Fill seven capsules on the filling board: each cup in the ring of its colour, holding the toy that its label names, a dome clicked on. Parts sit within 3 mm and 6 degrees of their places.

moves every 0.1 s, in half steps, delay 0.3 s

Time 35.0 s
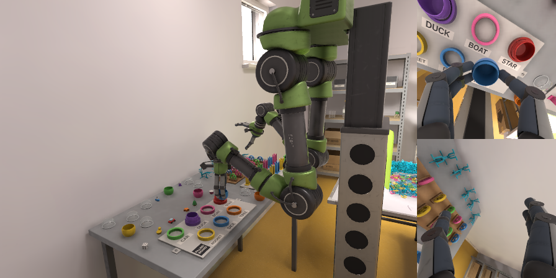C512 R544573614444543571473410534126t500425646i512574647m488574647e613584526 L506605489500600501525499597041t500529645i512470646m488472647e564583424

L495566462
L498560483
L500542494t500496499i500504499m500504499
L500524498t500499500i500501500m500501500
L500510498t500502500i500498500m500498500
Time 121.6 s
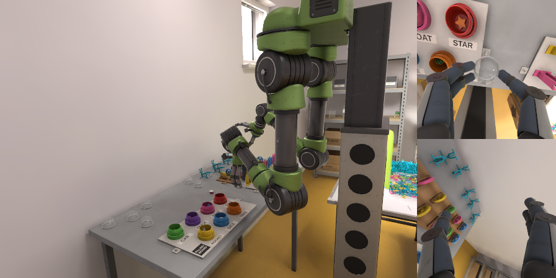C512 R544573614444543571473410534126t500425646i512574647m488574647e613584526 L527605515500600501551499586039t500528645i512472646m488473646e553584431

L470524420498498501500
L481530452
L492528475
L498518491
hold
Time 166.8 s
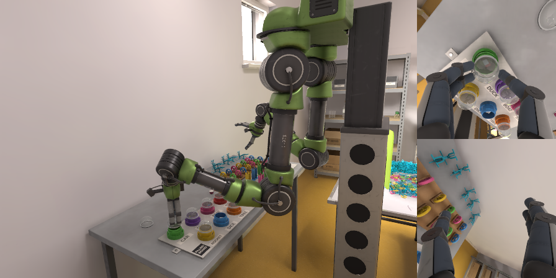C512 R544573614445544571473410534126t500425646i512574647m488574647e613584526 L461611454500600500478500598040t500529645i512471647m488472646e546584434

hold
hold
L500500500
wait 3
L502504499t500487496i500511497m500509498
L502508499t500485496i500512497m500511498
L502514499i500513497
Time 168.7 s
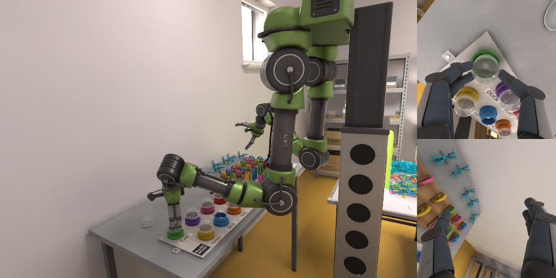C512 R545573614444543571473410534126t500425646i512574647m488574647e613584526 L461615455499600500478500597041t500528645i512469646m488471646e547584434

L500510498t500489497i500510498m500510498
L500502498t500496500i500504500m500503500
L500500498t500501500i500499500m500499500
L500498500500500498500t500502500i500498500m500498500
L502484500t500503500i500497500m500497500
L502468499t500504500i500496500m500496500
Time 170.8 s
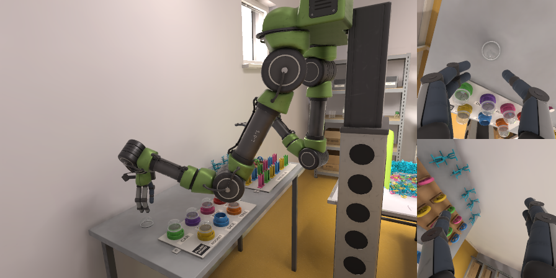C512 R544573614445544571473410534126t500425646i512574647m488574647e613584526 L432606476501600500516500599056t500537646i512464646m488464647e511575441

L500516500
hold
L502502499
hold
hold
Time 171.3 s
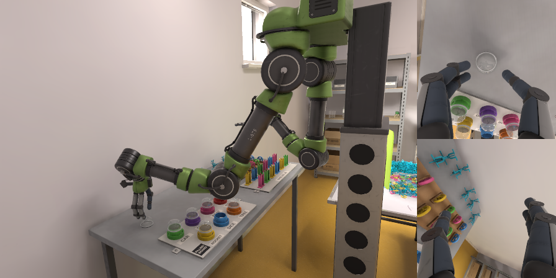C512 R544573614445543571473410534126t500425646i512574647m488574647e614584526 L428614478500600500521500598056t500537646i512464646m488464647e508573443

hold
L504508499
L504520499
L506532500
L504538499
L504534499
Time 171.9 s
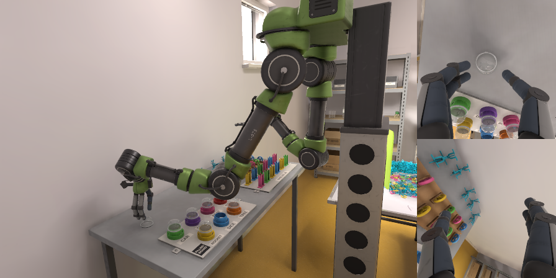C512 R544573614445543571473410534126t500425646i512574647m488574647e614584526 L428615478500600500521500598056t500537646i512464646m488464647e508573443

L502526499t500495500i500504500m500504500
L502516499i500505500m500505500
L502510499t500495500m500505500
Lt500494500i500505500m500505500
Lt500494500i500505500m500505500
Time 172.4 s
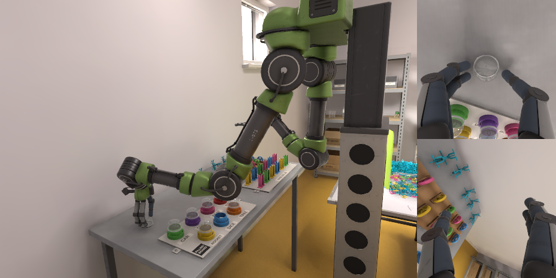C512 R544573614445543571473410534126t500425646i512574647m488574647e614584526 L429622478500600500521500598053t500535646i512465646m488465647e509573443

Lt500499500i500500501m500506500
Lt500498500m500501500
Lt500494498i500504499m500503499
Lt500489497i500508498m500506498
L502490500t500487496i500510497m500509497
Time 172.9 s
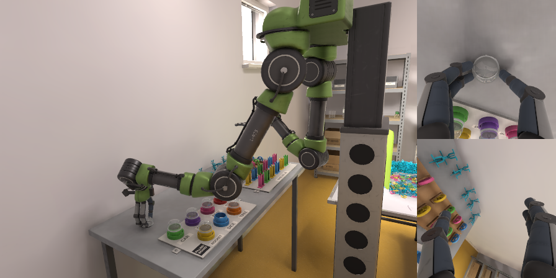C512 R544573614445543571473410534126t500425646i512574647m488574647e614584526 L429623478500600500521500598044t500531646i512468647m488471647e510574442

L502472500t500489497m500509498
L506444500
L517414498502502500500
L541402494
L570406491500502500500
L599428490
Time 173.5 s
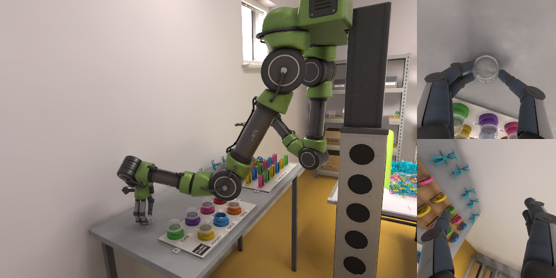C512 R544573614445543571473410534126t500425646i512574647m488574647e614584526 L429619478500600500521500598040t500528645i512470646m488472646e509574443

L618456488
L631480487500502498500
L633494486500504498500
L636498484
L634500484
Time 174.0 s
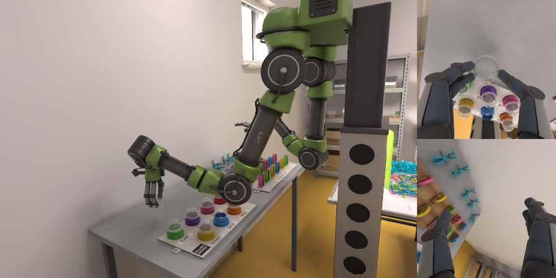C512 R544573614445543571473410534126t500425646i512574647m488574647e614584526 L444602476499600500522500598039t500528645i512471646m488473646e519578441

L636500484499502498500
L635500486
L633502486500502498500
L629508485500502500500
L617522486
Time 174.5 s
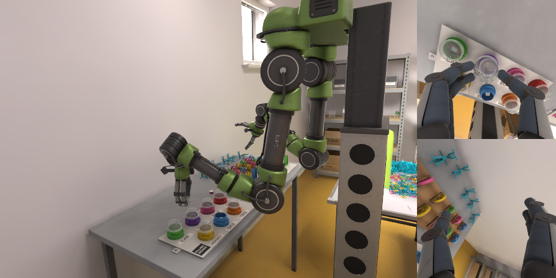C512 R544573614445543571473410534126t500425646i512574647m488574647e613584526 L472601473499600500524500597039t500528645i512471646m488473646e543584436

L594538488
L564546491500502498500
L534544494
L513534497
hold
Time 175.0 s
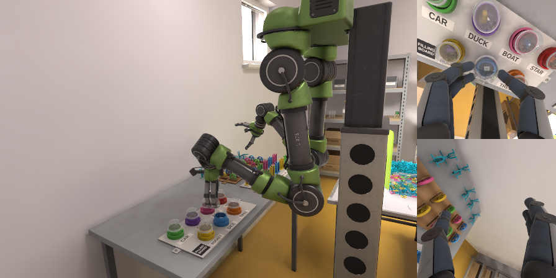C512 R544573614445543571473410534126t500425646i512574647m488574647e613584526 L499604471499600500525500597039t500528645i512471646m488473646e569582427

hold
hold
hold
L502504500t500486497i500512498m500511497
L504508501t500485496i500513497m500512497
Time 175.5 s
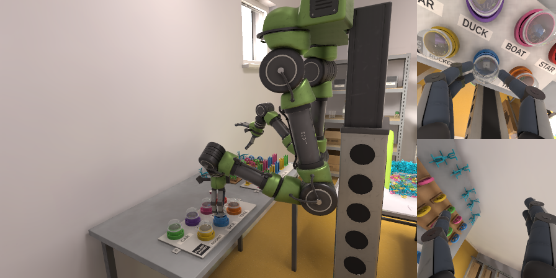C512 R544573614445544571473410534126t500425646i512574647m488574647e613584526 L503611470500600500526500597041t500528645i512470646m488472647e575581425

L504514501
L502514499
L500516498
L500516498
L500516498
L502516499
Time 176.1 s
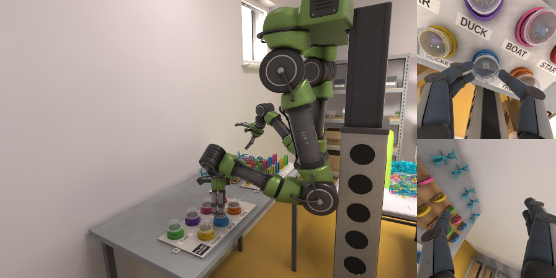C512 R544573614445544571473410534126t500425646i512574647m488574647e613584526 L503613470500600500526500597041t500528645i512470646m488472647e576580424

L500520498
L500522498
L500522498
hold
hold
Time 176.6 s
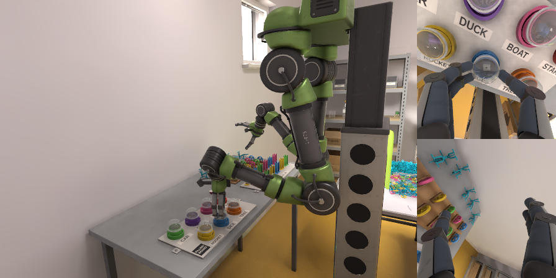C512 R545573614444543571473410534126t500425646i512574647m488574647e613584526 L503615470500600500526500597041t500529645i512469646m488471646e577580424

L500508498t500488497i500510499m500510498
L500500498t500496499i500504500m500503500
L500498498t500501500i500499500m500499500
L500496498t500502500i500498500m500498500
L500480498t500503500i500497500m500497500
L500460498500498500500t500504500i500496500m500496500
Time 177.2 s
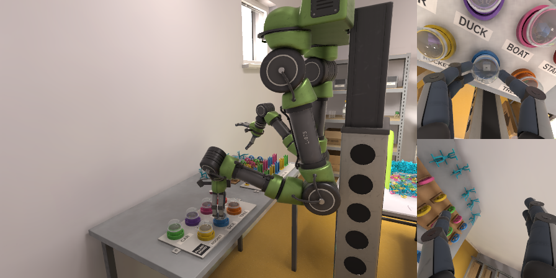C512 R545573614444543571473410534126t500425646i512574647m488574647e613584526 L503615470500600500526500597042t500529644i512469646m488471646e577580424

L498426501500492500500t500514500i500488500m500488500
L495402505500486500500t500519501i500482501m500482501
L484394513500474500500i500486501
L472404520500464500500m500490500
L458422527500456500500t500504500
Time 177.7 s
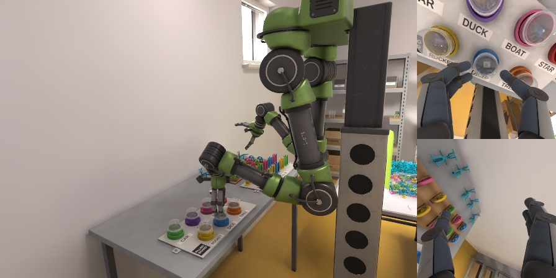C512 R544573614445543571473410534126t500425646i512574647m488574647e613584526 L503609470500600500524500597053t500535645i512463646m488466646e575581425

L449438533500454500500
L443450539500454500500
L438460542500454500500
L435464546502458500500
L437468544502462500500
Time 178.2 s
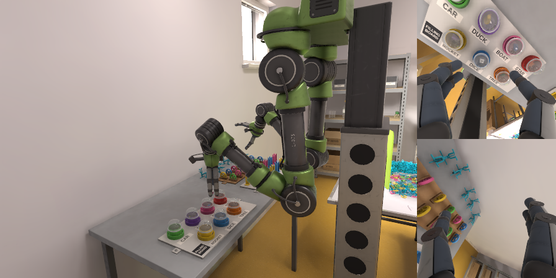C512 R544573614445543571473410534126t500425646i512574647m488574647e613584526 L496590475500600500499500600084t500551645i512450647m488450647e561584429

L448474536501472502500
L463482526500482502500
L480490514500490502500
hold
L498498500
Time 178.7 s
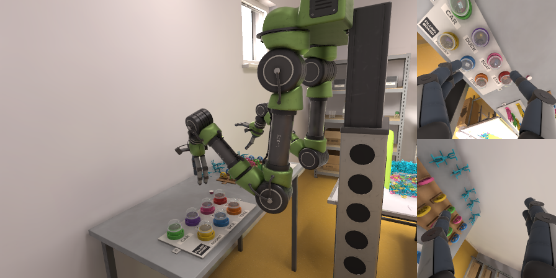C512 R544573614445544571473410534126t500425646i512574647m488574647e613584526 L483582484501600500469500595084t500551645i512450647m488450647e545584437

hold
hold
hold
hold
hold
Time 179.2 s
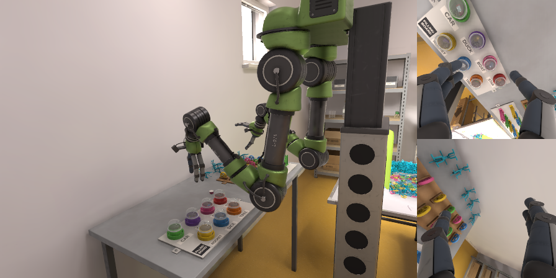C512 R544573614445543571473410534126t500425646i512574647m488574647e613584526 L480581486500600500465500594084t500551645i512450647m488450647e542583439

hold
hold
hold
hold
hold
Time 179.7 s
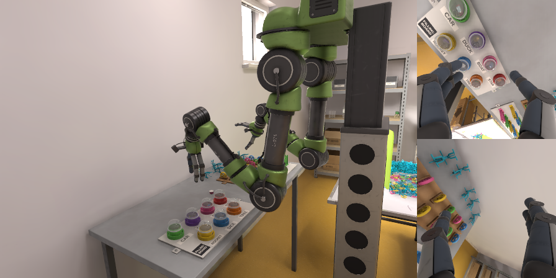C512 R544573614445543571473410534126t500425646i512574647m488574647e613584526 L480581486500600500465500594084t500551645i512450647m488450647e542583439

done
